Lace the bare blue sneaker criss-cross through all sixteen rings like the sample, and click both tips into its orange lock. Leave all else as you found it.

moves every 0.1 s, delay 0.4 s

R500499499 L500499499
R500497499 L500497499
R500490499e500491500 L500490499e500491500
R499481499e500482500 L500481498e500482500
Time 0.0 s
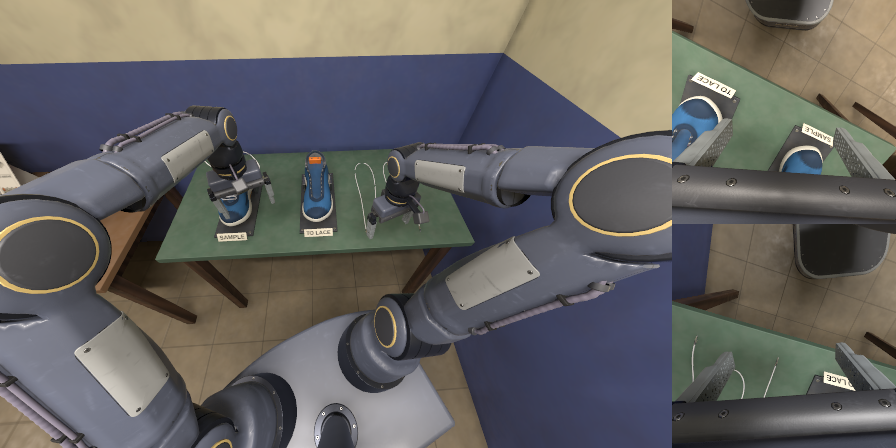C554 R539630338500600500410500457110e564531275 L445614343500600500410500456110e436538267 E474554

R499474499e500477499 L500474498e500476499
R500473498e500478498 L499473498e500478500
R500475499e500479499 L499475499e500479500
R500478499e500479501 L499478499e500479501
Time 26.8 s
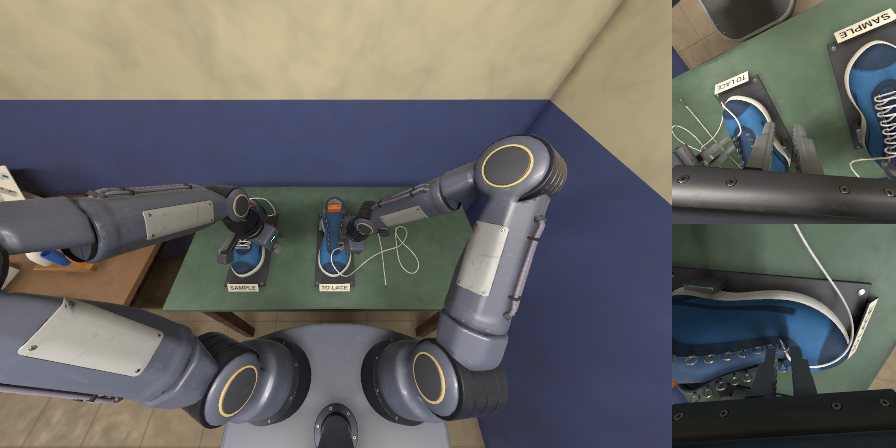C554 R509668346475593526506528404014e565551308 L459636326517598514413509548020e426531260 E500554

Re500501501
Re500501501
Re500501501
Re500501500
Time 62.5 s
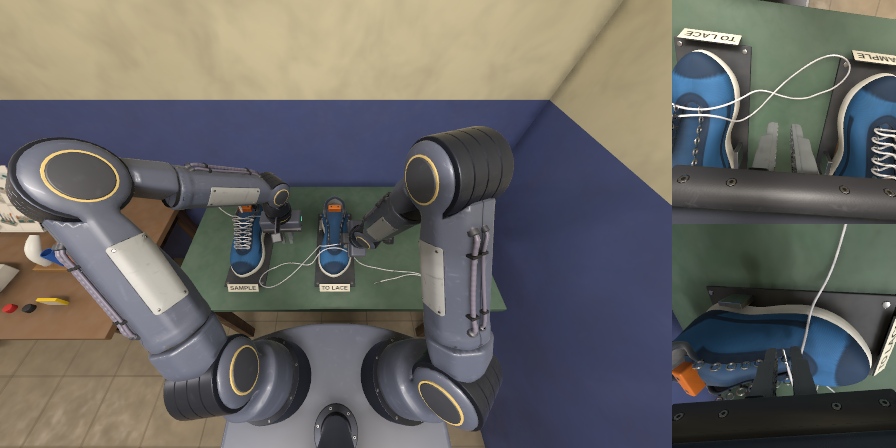C554 R511668349477589540501541409014e537543298 L463653342500600500400500500013e422546295 E500554

hold
L501500499
hold
L501499499
hold
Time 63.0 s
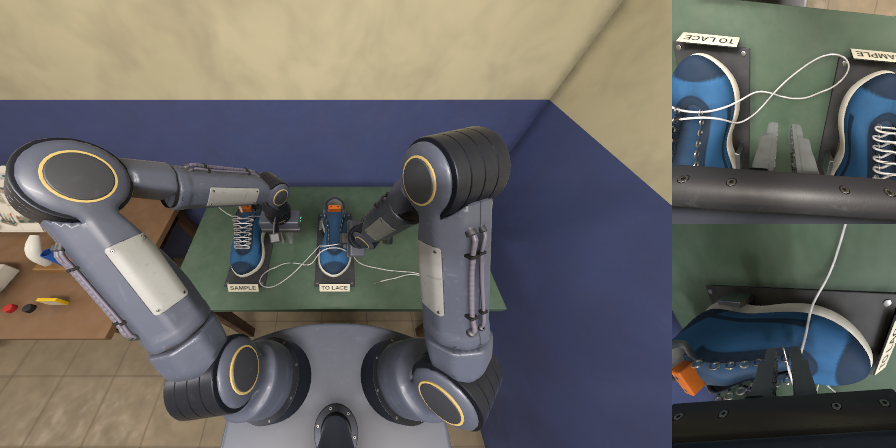C554 R511668349477589540501541409014e537543298 L463653341500600500400500500013e422546295 E500554

hold
R499505502500498500500 L503500500505515505500
R498510505500496500500 L506501501509529509500
R498511505 L508502502510535511500
R499508503 L507502502510535510500
R499505501 L507502502511535510500
R499503500500500501486 L507501501511535510500e506498500
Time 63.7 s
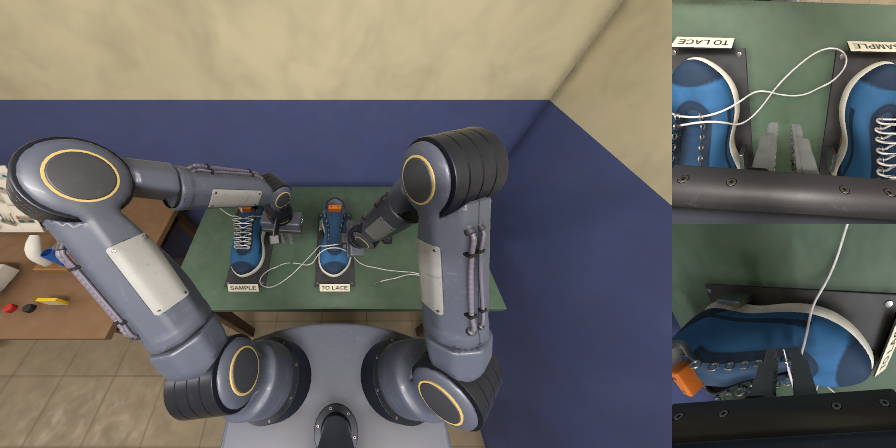C554 R510670350476589539503541409014e537545300 L465653342495600507402494520013e424545295 E500554

L507501501510535511500
L507501502510535511500
L507501502511535510500
L508501502511535510500
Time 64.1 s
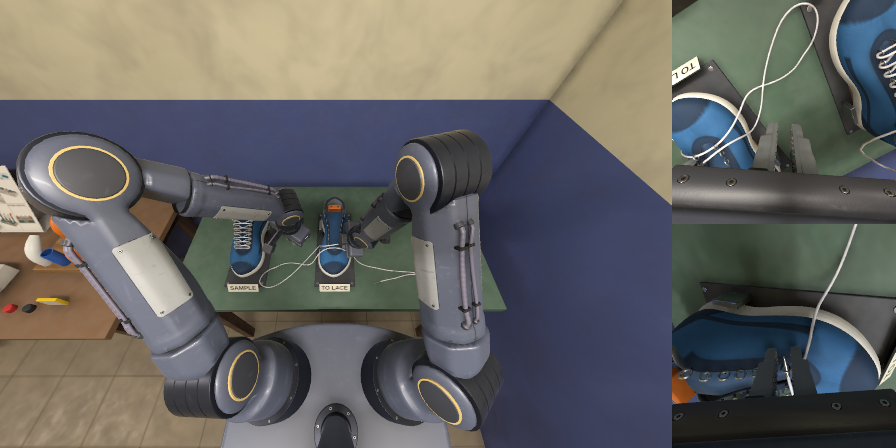C554 R510673351476589538504541409014e536547303 L467654343488596526425474562013e428543295 E500554

L508502501511536511500
L507501502510533510500
L504500501506521506500
hold
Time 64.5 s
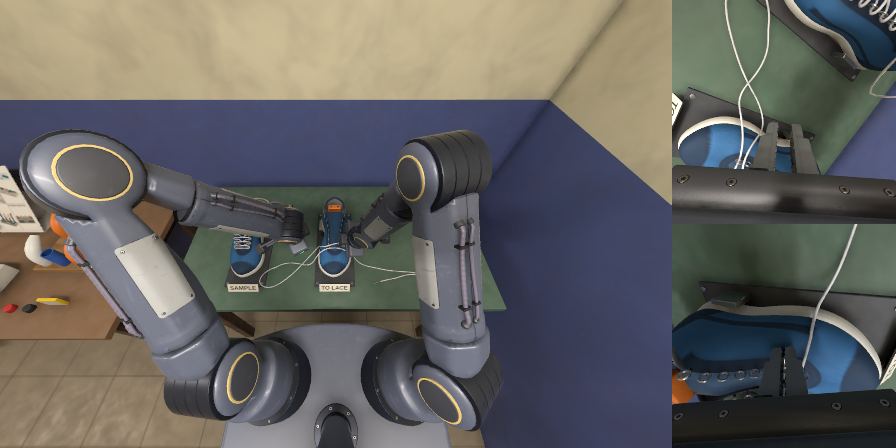C554 R510673351475589538504540409003e536547303 L470655344492589545469455584013e430543295 E500554

L501499499
hold
R503499499
R513497500500500499500
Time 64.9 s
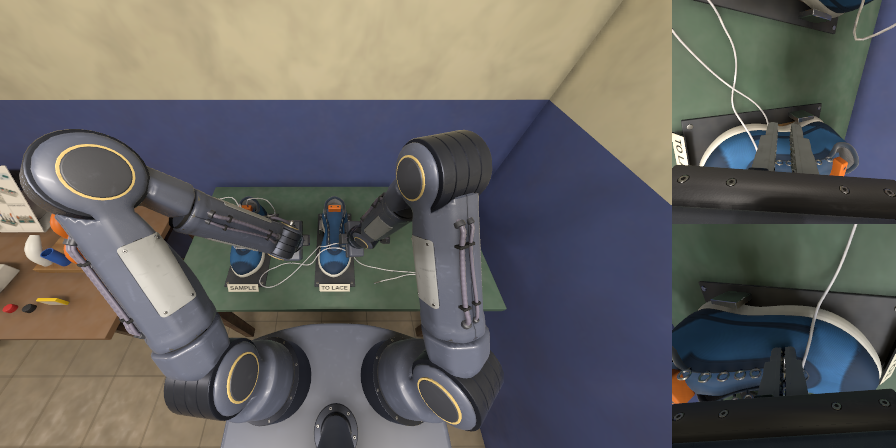C554 R510673351475589538503540409003e536547303 L472656345500584554501446584013e430543295 E500554

R525493500499500498500 L503500500
R536483498498501497500 L518505502
R540474494496503496500 L533510505
R542469491495503494500 L539512507
R543465490494503493500 L538512508
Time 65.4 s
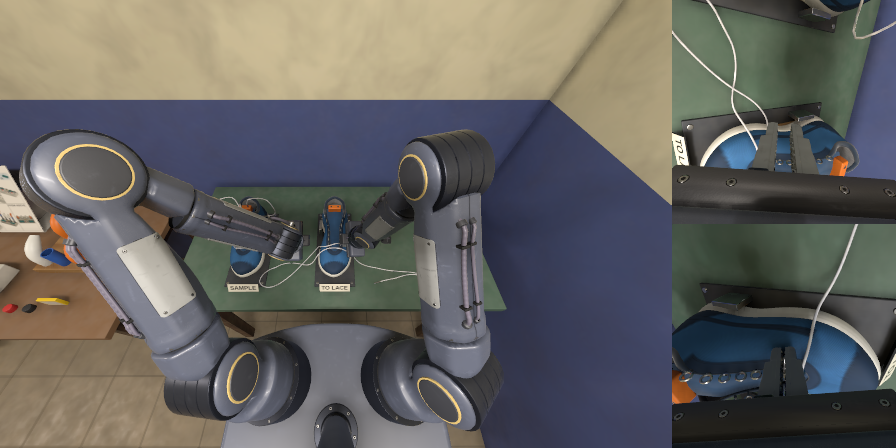C554 R515671351477590538504540408003e542546303 L472656345500584554501446584013e430543295 E500554

R545461488494503493500 L533513508
R545458487493504492500 L526514508
R545457487492504492500 L519514508
R545456487492504492500 L512513508
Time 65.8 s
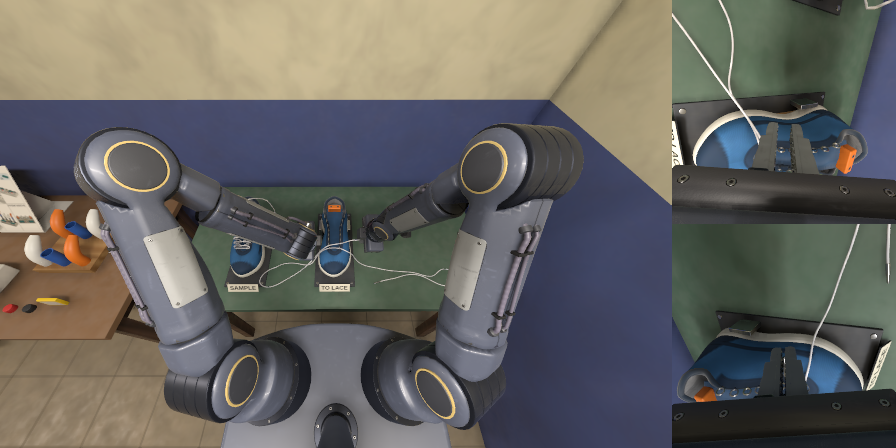C554 R529661349483593534503535406003e563539293 L484660347500584554500446584013e440549306 E500554

R545457487493504492500 L505508505
R545456487493504492500
R544457487493504492500 L500499499
R545456488493504492500
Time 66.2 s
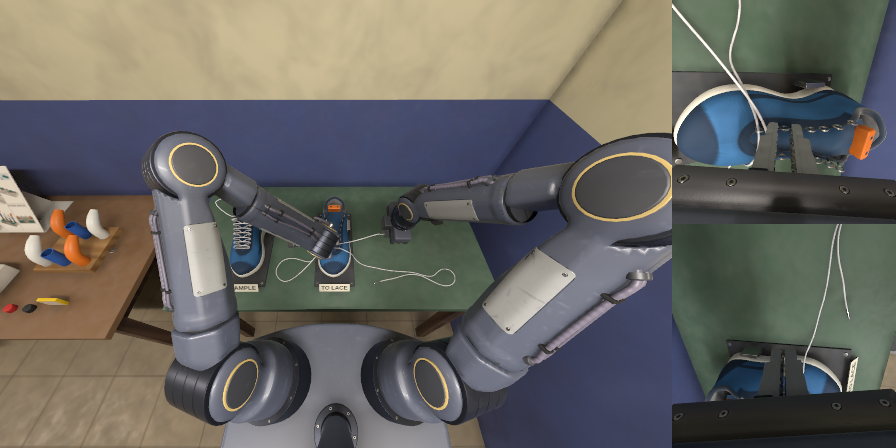C554 R548644344495597525501525403003e576534275 L495666351500584554501446584013e447555314 E500554

R545457488492504491500
R545457489492504491500
R544457489493504491500
R546456488494504491500
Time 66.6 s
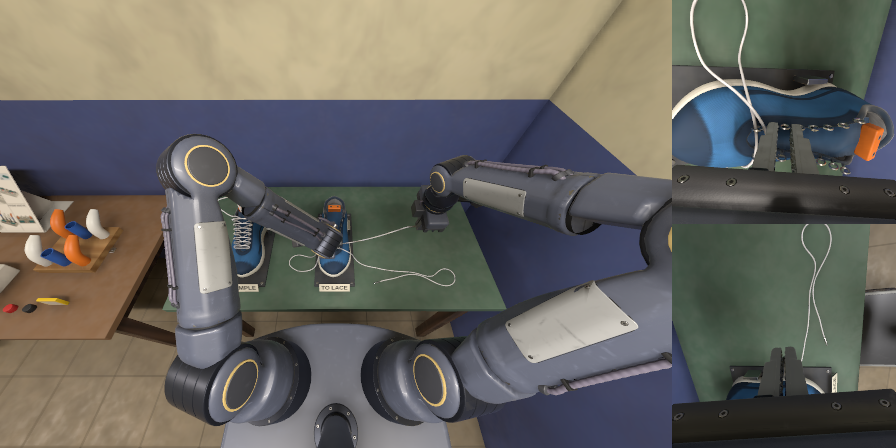C554 R570624338509599514498514401003e580532261 L496667352500584554501446584013e448556314 E500554

R546457488495503491500
R546457488495503490500
R546458488496503490500
R547458489497502489500
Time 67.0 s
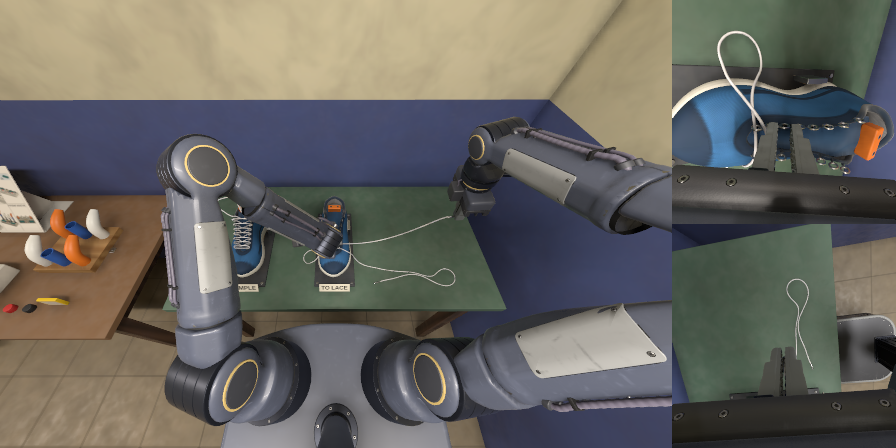C554 R586608334519598505494506400003e581531255 L496667352500584554501446584013e448556314 E500554

R547457489498502489500
R547458489498502488500
R547458489499501488500
R547459489499501488500
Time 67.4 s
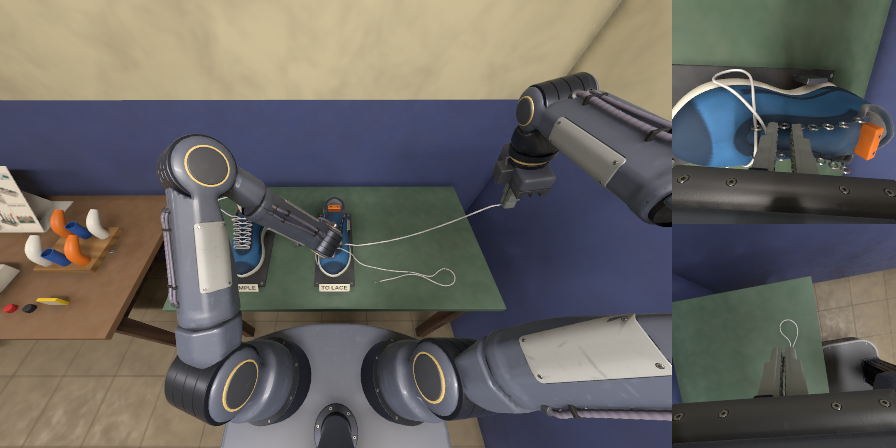C554 R608589329534594497490500400003e581531253 L496667352500584554501446584013e448556314 E500554

R546459488499501488500
R544461489499501489500
R543461490499501490500
R541463490499502491500
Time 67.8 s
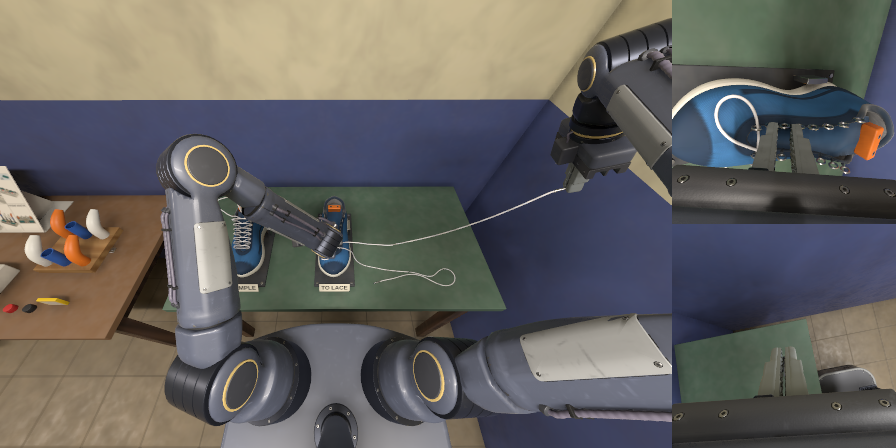C554 R625573326547588495489500401003e581531253 L496667352500584554501446584013e448556314 E500554

R535467491499501492500
R528474492
R517484495500500497500
R505494498
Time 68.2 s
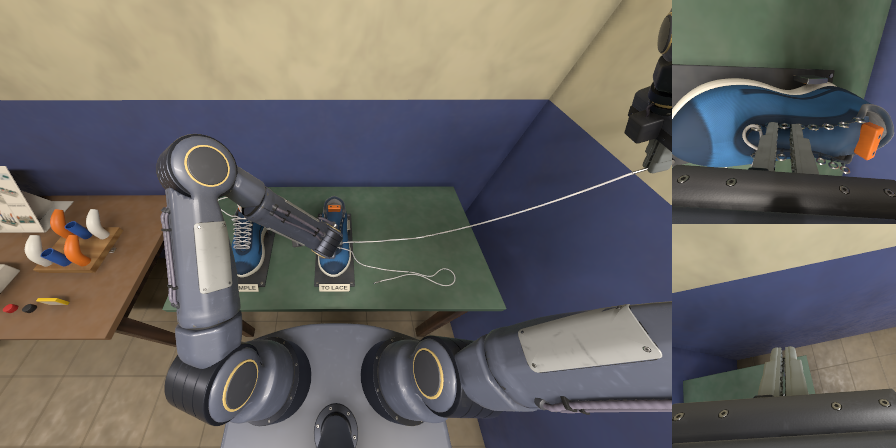C554 R646556321560580492486500401003e581532257 L496667352500584554501446584013e448556314 E500554

hold
hold
hold
L499500499
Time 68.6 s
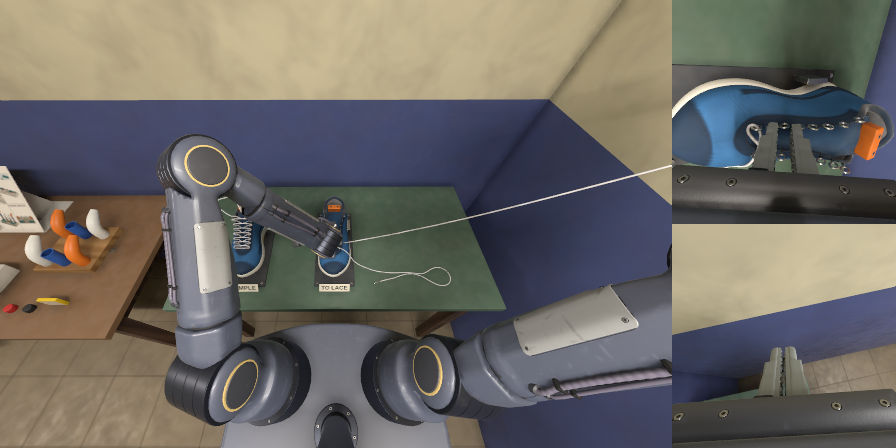C554 R654549319563577491486500401003e582532260 L496667352500584554501446584013e447556314 E500554

R498499499 L498500499
hold
hold
L499499499
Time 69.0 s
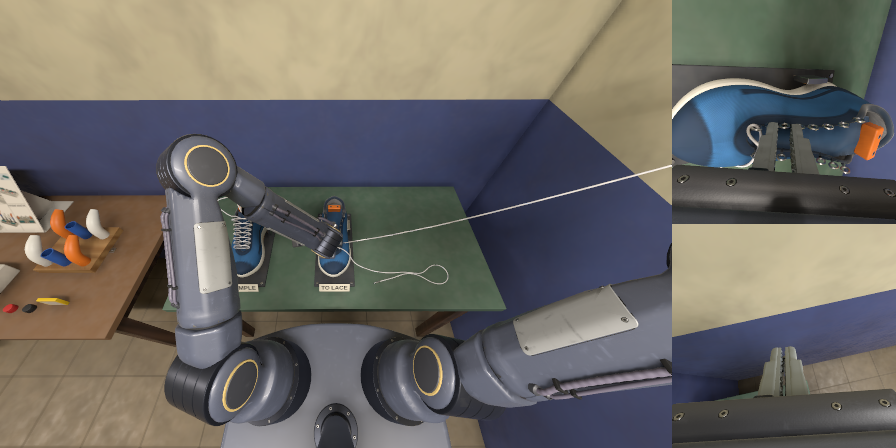C554 R654549319564577491486500401003e582532260 L496667352500584554501446584013e448556314 E500554

hold
hold
hold
L500498497500500500507
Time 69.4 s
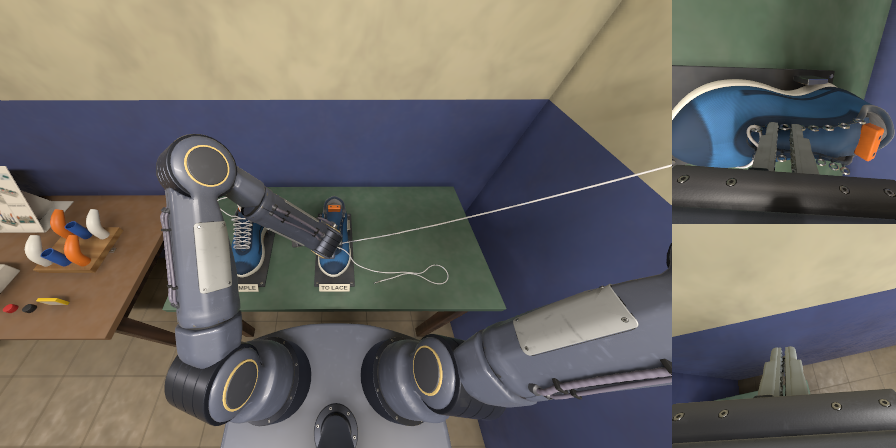C554 R654549319564577491486500401003e582532260 L495667352500584554501446584013e447556314 E500554

L506492486
L513487473e507492494
L523491464499500500500
L531500462497498499500
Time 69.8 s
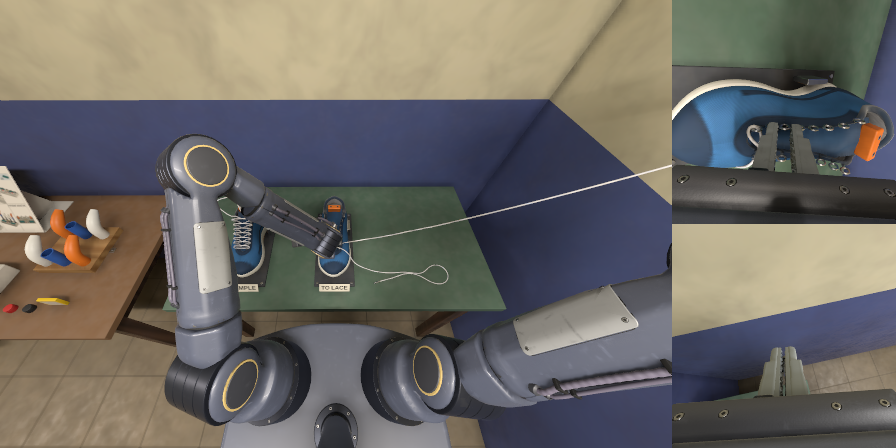C554 R654549319564577491486500401003e582532260 L495667352500584554501446584013e447556314 E500554

L539509465494497499500
R499499499 L543514469490495499500
L547517475485493498500
L550519479480491497500e526531517
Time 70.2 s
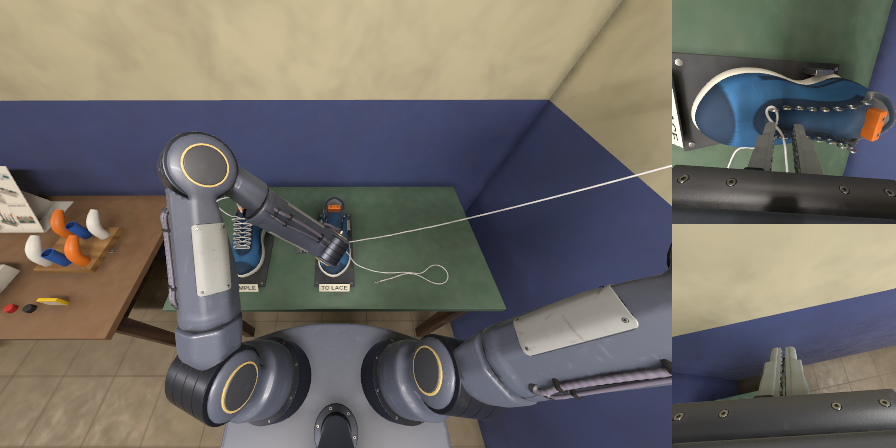C554 R654549319564577491486500401003e582532260 L504664339500585553500447585020e454554313 E500554

L549521486478490496500e519539521
L546523491477489496500
L540526494479490496500
L532527495483492497500
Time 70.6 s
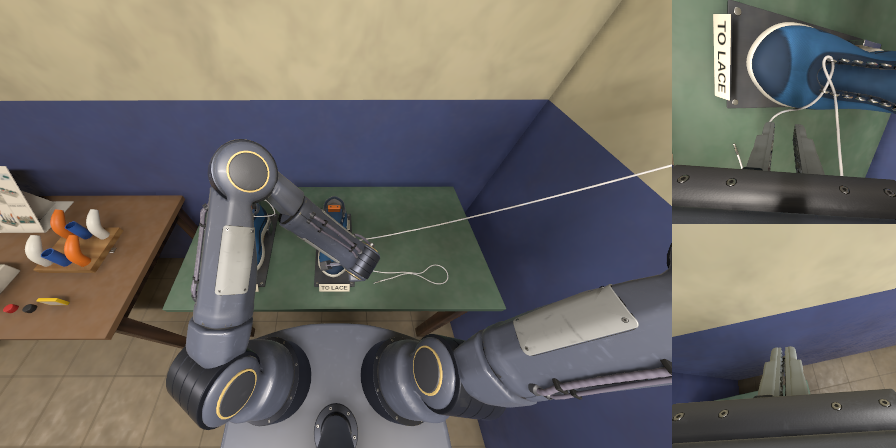C554 R654549319564577491486500401003e582532260 L521670330498592538492462592020e468563318 E500554

L520530496489495498500
L510530498495497499500
L503520499
L500508499500500499500
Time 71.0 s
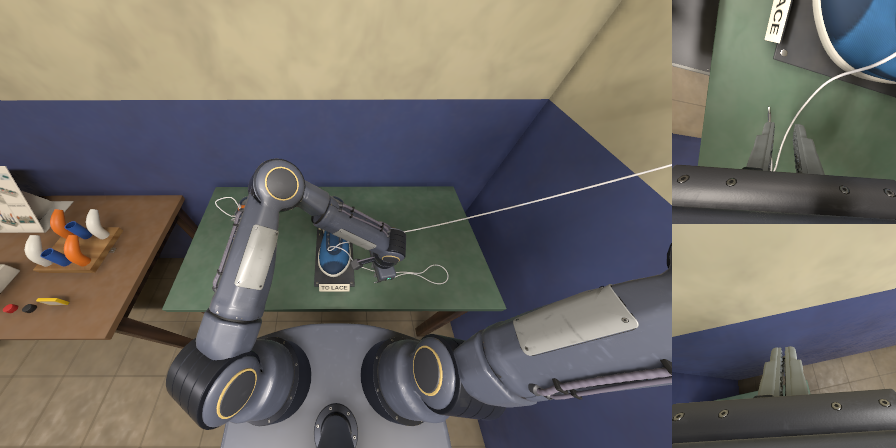C554 R654549319564577491486500401003e581532260 L541682326499600505475495597020e475581325 E500554

hold
hold
L499509501500499500500
L499519501500498500500e504516503
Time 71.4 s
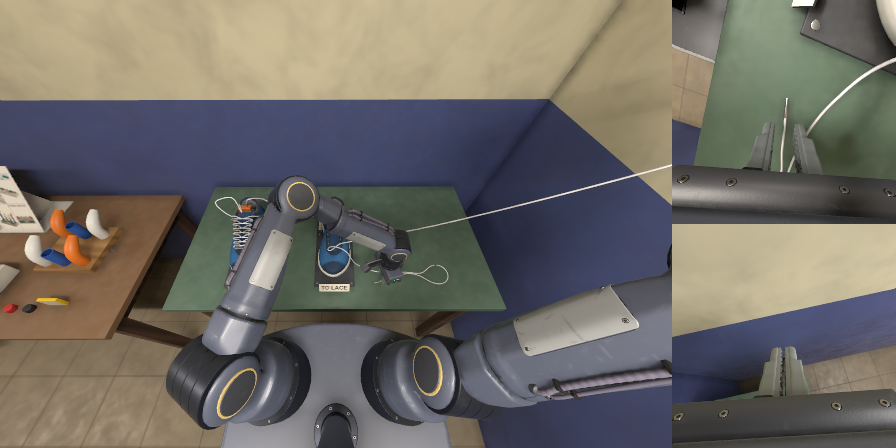C554 R654549319564577491486500401003e581532260 L544690325499600500473500596020e479588326 E500554

L498520500
L499512499
L499506500
hold
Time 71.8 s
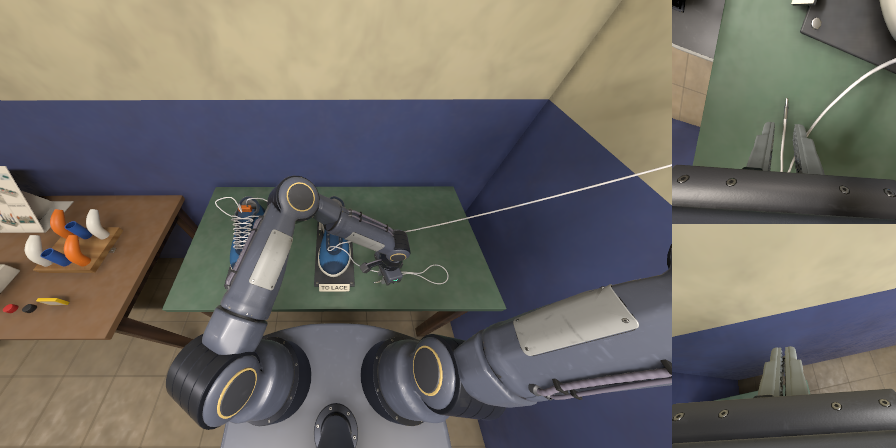C554 R654549319564577491486500401003e582532260 L544693326500600500472500596020e479591327 E500554

L499500499
L499499499500500500480
hold
hold
